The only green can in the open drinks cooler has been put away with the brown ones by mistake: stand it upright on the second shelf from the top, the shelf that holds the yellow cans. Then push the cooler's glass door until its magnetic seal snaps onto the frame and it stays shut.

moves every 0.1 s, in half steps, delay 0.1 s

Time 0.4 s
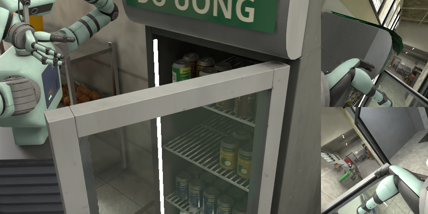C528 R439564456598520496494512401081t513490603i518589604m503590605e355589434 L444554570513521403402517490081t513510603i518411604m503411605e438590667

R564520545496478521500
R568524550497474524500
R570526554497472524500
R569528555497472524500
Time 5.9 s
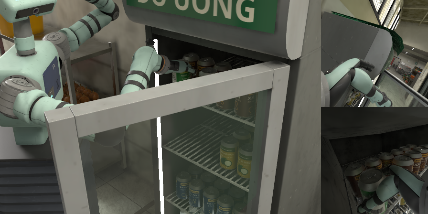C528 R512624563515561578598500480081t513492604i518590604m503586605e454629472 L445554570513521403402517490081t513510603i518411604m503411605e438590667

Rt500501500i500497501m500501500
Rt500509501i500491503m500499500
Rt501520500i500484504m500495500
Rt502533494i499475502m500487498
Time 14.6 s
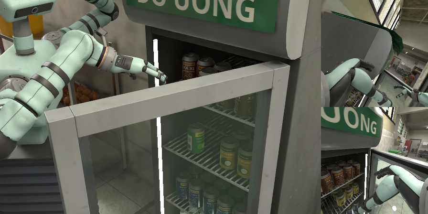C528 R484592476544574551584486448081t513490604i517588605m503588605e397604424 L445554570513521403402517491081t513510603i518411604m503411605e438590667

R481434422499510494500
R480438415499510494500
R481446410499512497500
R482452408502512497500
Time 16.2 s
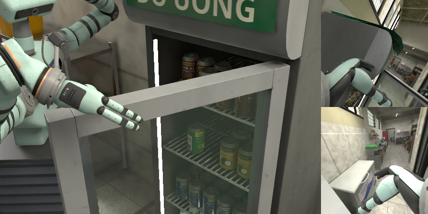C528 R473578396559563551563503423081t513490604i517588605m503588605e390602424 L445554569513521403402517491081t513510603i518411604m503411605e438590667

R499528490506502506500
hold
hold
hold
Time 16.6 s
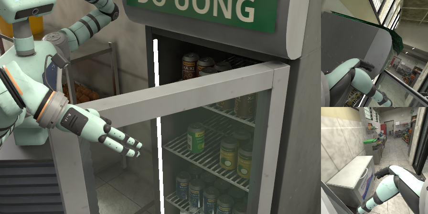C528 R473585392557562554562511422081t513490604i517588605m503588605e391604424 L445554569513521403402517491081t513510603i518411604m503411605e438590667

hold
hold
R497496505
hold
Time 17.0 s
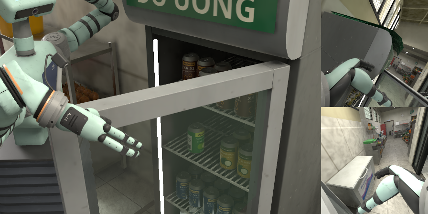C528 R473585392557562554561511422081t513490604i517588605m503588605e391604424 L445554569513521403402517490081t513510603i518411604m503411605e438590667

hold
hold
R491494522499494502500
R486494541498488503500
R486494548497488505500
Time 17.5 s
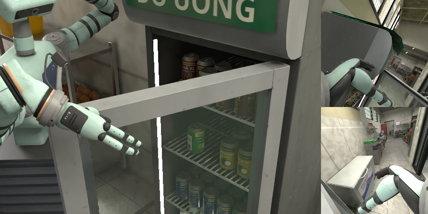C528 R472585394556563554563511423081t513490604i517588605m503588605e390605423 L445554569513521403402517491081t513510603i518411604m503411605e438590667

R487496551497488505500
R487496558498484503500
R485494569496482502500
R483494584493480503500t500496499e498518496
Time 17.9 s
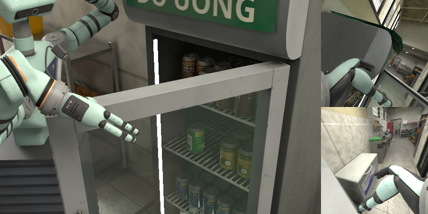C528 R470585405548565558570512429081t512494604i517588605m503588605e388607423 L445554569513521403402517491081t513510603i518411604m503411605e438590667

R478496595493478503500t501496499e498520496
R477496601494474501500t501495499e497522498
R478498607496472500500t501495499e506524499
R481496609496474500500
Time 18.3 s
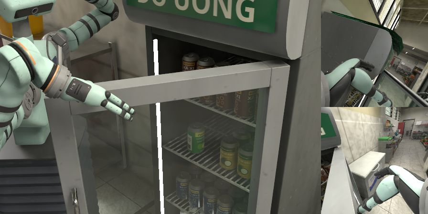C528 R467585421539569561578510439081t512492604i517588605m503588605e387612422 L445554569513521403402517490081t513510603i518411604m503411605e438590667

R486496609494474499500t501497499
R493500609495474497500t501500500
R499500610498476496500t501502501
R505498612499476494500t500502501e533500504
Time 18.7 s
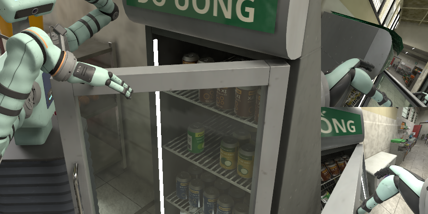C528 R463585445528572564589506454081t513488603i517588605m503588605e389614422 L445554569513521403402517491081t513510603i518411604m503411605e438590667

R511498611498478492500t501502501e539500506
R516500609498478492500
R519500609498476492500
R523500602497476489500e546486510 Le499500502
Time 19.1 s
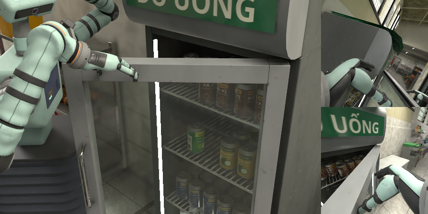C528 R465586471519573566596500472081t512490603i517588605m503588605e396613423 L445554569513521403402517490081t513510603i518411604m503411605e438590667

R527500592497478489500i501500500e554492515
R531502593499478490500e563496520
R534500590501480491500i502500500e571500523
R535498583501482491500
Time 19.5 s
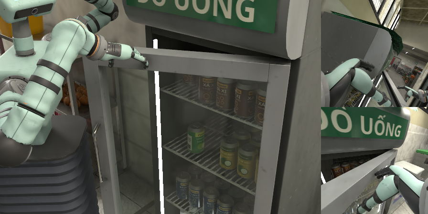C528 R471588492513574566599493489081t513491604i516588604m503588605e407609426 L445554569513521403402517490081t513510603i518411604m503411605e438590667

R534498578499486490500
R532498570500488493500
R532496562499490494500
R532496555500492496500
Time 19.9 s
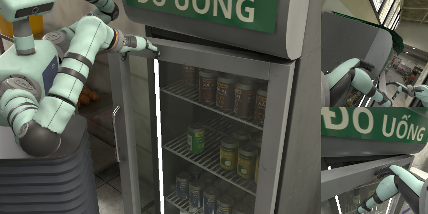C528 R479588509509574566599488501081t513491604i518588604m503588605e422609433 L445554570513521403402517490081t513510603i518411604m503411605e438590667

R531496548499494497500
R528496541499496497500
R524496537499498497500
R519496531499498497500
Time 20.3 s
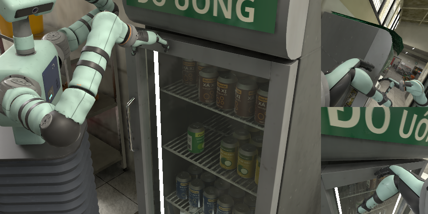C528 R486588520506575566599486506081t513491604i518588604m503588605e432607440 L445554570513521403402517490081t513510603i518411604m503411605e438590667

R511494521
R492492497e502504501
R471490475500500500500e483504485
R453486459
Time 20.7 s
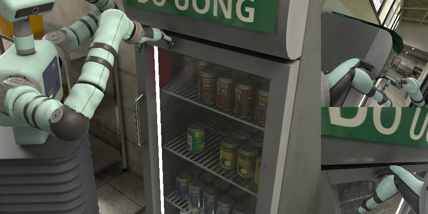C528 R488587524506575565599486507081t513491604i518588604m503588605e435607443 L445554570513521403402517490081t513510603i518411604m503411605e438590667

R444482451
R446484454
R455488462
R473492479
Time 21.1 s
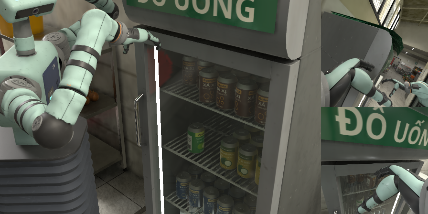C528 R478585514507575566599485507081t513491604i518588604m503588605e426606436 L445554569513521403402517491081t513510603i518411604m503411605e438590667

hold
R499496502
hold
hold
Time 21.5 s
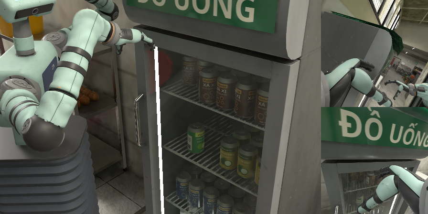C528 R475584511506575565599486507081t513491604i518588604m503588605e423606434 L445554570513521403402517491081t513510603i518411604m503411605e438590667

hold
hold
hold
hold
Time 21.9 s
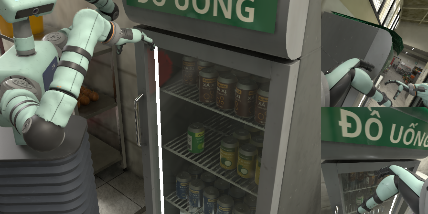C528 R474584511506575565599486507081t513491604i518588604m503588605e423606434 L445554570513521403402517491081t513510603i518411604m503411605e438590667

hold
hold
hold
hold
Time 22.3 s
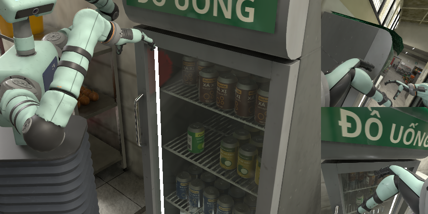C528 R475584511506575565599486507081t513491604i518588604m503588605e423606434 L445554570513521403402517491081t513510603i518411604m503411605e438590667

hold
hold
hold
hold
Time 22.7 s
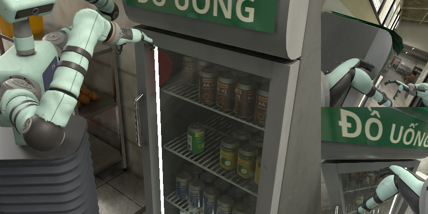C528 R475584511506575565599486507081t513491604i518588604m503588605e423606434 L445554570513521403402517491081t513510603i518411604m503411605e438590667

done
